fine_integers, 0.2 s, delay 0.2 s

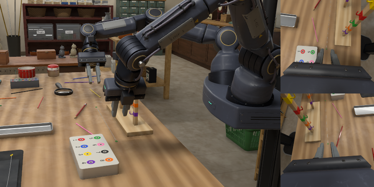R 631 -44 105, -18 61 -77, 96 28 0, 22. L 519 337 106, 15 -48 -87, -96 -29 -1, 22. Base. Camera 494 1272 434, -4 -96 -28, -100 3 3
63106,-4442,10451,-15153,-20298,-5462,2244,51901,33676,10589,22240,-16555,6045,2230,0,0,0

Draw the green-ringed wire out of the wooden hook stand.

63252,-4612,11067,-15137,-20287,-5463,2244,51871,33857,11174,22216,-16548,6032,2230,2,6,0
